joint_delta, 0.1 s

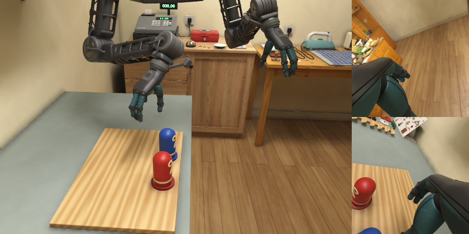R joints -6 17 -17 118 -24 -109 89, 393 -299 1000, 0 1 -100, 22 -97 -1, 72, tips 15 3 124, 24 90 125, 7 90 125, -10 40 66. L joints 8 13 -22 122 0 -90 25, 490 146 1104, 0 0 -100, -100 0 0, 96, tips 15 12 123, 21 -106 124, 4 -106 125, -13 -107 122. Torso joints 570. Base. Camera 1117 -647 1405, -75 47 -47, 52 85 1

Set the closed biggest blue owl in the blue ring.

R477533550547533491468499t500500500i500501500m500501500r500500500 B500500500
